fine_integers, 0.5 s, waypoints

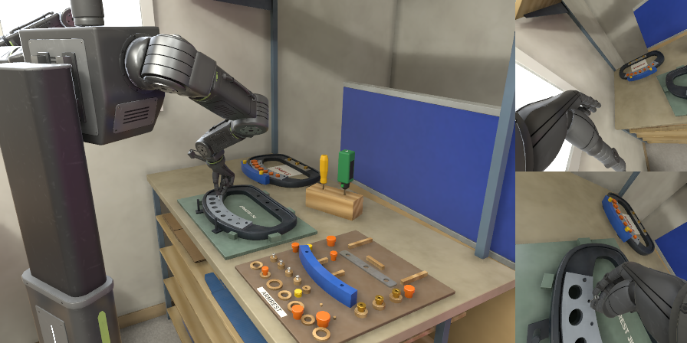R 500 29 70, -22 0 -98, 97 -1 -22, 4, tips 13 31 104, 20 49 105, 6 46 105, -8 34 53, -18 33 49. L 383 401 489, 1 0 -100, -100 0 -1, 81, tips 13 10 103, 18 -89 104, 3 -90 105, -11 -90 102, -24 -88 86. Base. Camera -530 -805 609, 79 52 -33, 54 -84 -2
49955,2899,6984,-21124,-20972,2414,393,1325,3098,10445,1961,4857,10528,562,4645,10468,-799,3367,5328,-1777,3309,4856,38257,40077,48911,-22203,22197,-84,8060,1265,1037,10329,1774,-8905,10425,334,-8955,10524,-1054,-9011,10210,-2363,-8790,8573,0,0,0

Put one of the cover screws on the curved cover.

49983,2810,6414,-20399,-20224,922,125,1277,3291,10369,1996,4800,10437,562,4645,10568,-802,3372,5309,-1720,3308,4917,38258,40129,48887,-22212,22201,-91,8060,1265,1037,10329,1774,-8905,10425,334,-8955,10525,-1054,-9011,10210,-2363,-8790,8573,-11,-9,0
